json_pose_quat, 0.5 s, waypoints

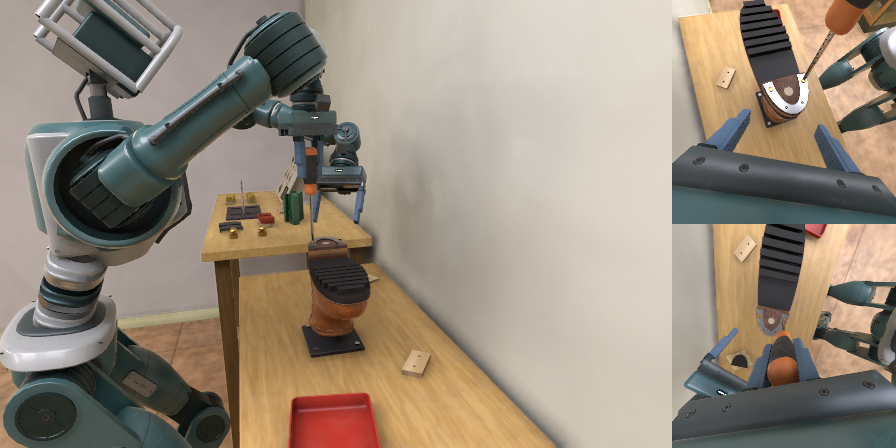R 397 -87 369, -1 1 -100, -97 -23 1, 27. L 472 -32 255, -37 -44 -82, -76 65 0, 90. Base. Camera 100 -932 469, 37 90 -23, 92 -39 -3
{"right": {"position": [0.397, -0.087, 0.369], "rotation": [0.002, 0.784, -0.620, -0.008], "gripper": 0.027}, "left": {"position": [0.472, -0.032, 0.255], "rotation": [0.275, 0.398, -0.866, 0.127], "gripper": 0.090}, "base": [0.000, 0.000, 0.000]}

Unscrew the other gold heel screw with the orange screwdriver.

{"right": {"position": [0.396, -0.088, 0.369], "rotation": [-0.001, 0.329, -0.944, -0.012], "gripper": 0.000}}
